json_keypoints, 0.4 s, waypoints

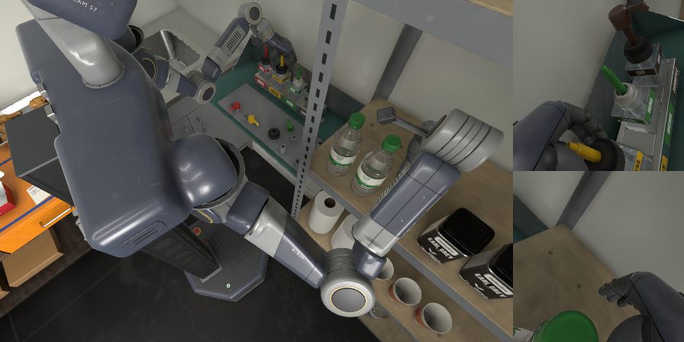R 493 -356 1230, 0 0 -100, 94 34 0, 96, tips 15 -12 123, 21 106 124, 4 106 125, -13 107 122, -28 104 102. L 596 249 1040, -1 1 -100, -79 62 1, 38, tips 16 -20 124, 24 -74 125, 6 -73 125, -10 -41 60, -21 -40 54. Base. Camera 59 -432 1744, 23 43 -87, 82 -57 -7
{"right": {"points": [493.5, -355.8, 1350.2, 438.5, -375.4, 1230.4, 547.7, -336.4, 1230.0], "thumb": [14.9, -12.0, 123.1], "index": [21.1, 105.6, 124.2], "middle": [3.9, 106.3, 125.3], "ring": [-12.6, 106.7, 121.6], "little": [-28.1, 104.4, 102.2]}, "left": {"points": [596.7, 248.6, 1159.8, 572.9, 267.1, 1040.1, 618.5, 231.5, 1039.5], "thumb": [15.7, -20.2, 124.0], "index": [24.4, -73.7, 125.1], "middle": [5.8, -72.6, 124.7], "ring": [-9.8, -40.6, 59.7], "little": [-21.3, -40.0, 54.1]}, "base": [0.0, 0.0, 0.000]}

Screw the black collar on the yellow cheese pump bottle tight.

{"right": {"points": [493.9, -355.8, 1350.0, 438.7, -375.4, 1230.2, 548.0, -336.5, 1229.7]}, "left": {"points": [596.0, 249.7, 1160.0, 591.5, 271.3, 1040.1, 599.8, 228.7, 1040.0], "thumb": [16.4, -38.8, 119.6], "index": [22.9, -63.4, 123.1], "middle": [5.8, -62.9, 122.1], "ring": [-9.8, -41.9, 56.5], "little": [-21.3, -41.0, 52.4]}, "base": [0.1, 0.0, 0.000]}
